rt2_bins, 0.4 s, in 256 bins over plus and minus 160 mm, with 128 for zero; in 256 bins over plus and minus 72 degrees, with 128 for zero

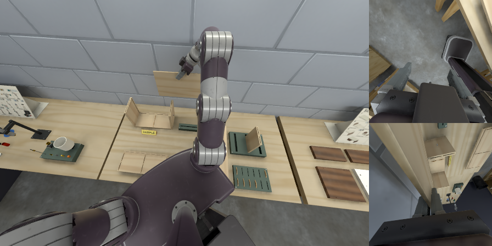R 526 -357 1226, 36 43 -83, -77 64 0, 10. L 104 462 1080, 0 0 -100, 1 -100 0, 94. Base. Head -34 60. Camera -4 -38 1734, 41 -28 -87, -57 -82 0

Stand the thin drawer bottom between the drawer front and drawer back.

0 202 190 125 128 128 128 254 129 128 128 128 128 128 0 128 128 128 128 128
